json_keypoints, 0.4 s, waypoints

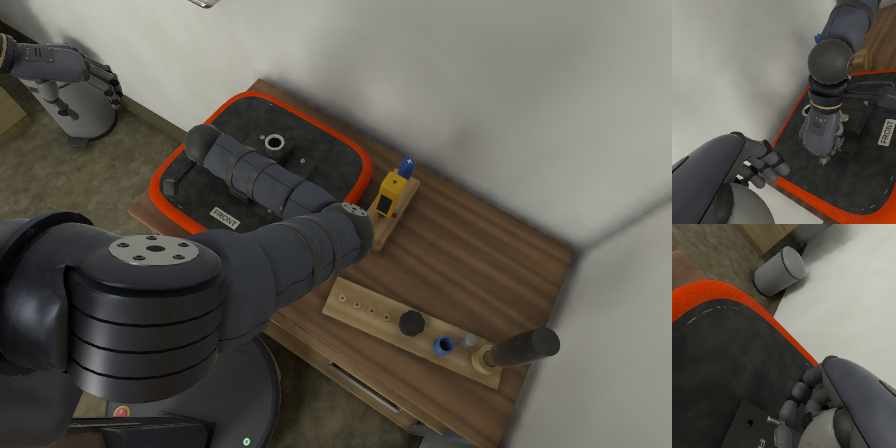R 493 -44 93, 20 -27 -94, 53 84 -13, 0, tips 17 35 106, 19 55 108, 7 45 65, -10 42 57, -22 41 52. L 441 132 300, 6 -9 -99, -54 84 -10, 61, tips 15 -9 125, 21 -85 126, 4 -85 125, -12 -86 122, -27 -88 109. Base. Camera 22 -361 902, 43 3 -90, 19 -98 6
{"right": {"points": [469.5, -12.0, 206.2, 487.9, -52.9, 94.5, 498.5, -36.1, 91.9], "thumb": [17.2, 34.8, 106.4], "index": [19.1, 54.6, 108.1], "middle": [6.6, 44.8, 64.5], "ring": [-10.1, 42.0, 57.4], "little": [-21.7, 41.1, 52.1]}, "left": {"points": [433.8, 141.9, 419.0, 419.0, 165.6, 295.4, 462.6, 97.7, 303.8], "thumb": [14.6, -8.9, 124.7], "index": [21.0, -85.0, 125.7], "middle": [4.1, -85.2, 125.3], "ring": [-12.4, -86.0, 121.6], "little": [-27.2, -87.8, 109.4]}, "base": [0.0, 0.0, 0.000]}

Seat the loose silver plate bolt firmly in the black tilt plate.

{"right": {"points": [458.1, -11.7, 191.0, 484.3, -57.4, 82.7, 497.3, -42.2, 81.3], "thumb": [17.7, 38.6, 105.0], "index": [19.5, 51.1, 106.2], "middle": [6.6, 44.9, 64.5], "ring": [-10.1, 42.1, 57.1], "little": [-21.3, 40.7, 52.3]}, "left": {"points": [433.7, 141.9, 419.0, 418.9, 165.6, 295.4, 462.5, 97.6, 303.9], "thumb": [14.7, -8.6, 124.7], "index": [20.9, -85.7, 125.7], "middle": [4.1, -85.1, 125.3], "ring": [-12.4, -85.8, 121.6], "little": [-27.2, -87.6, 109.4]}}
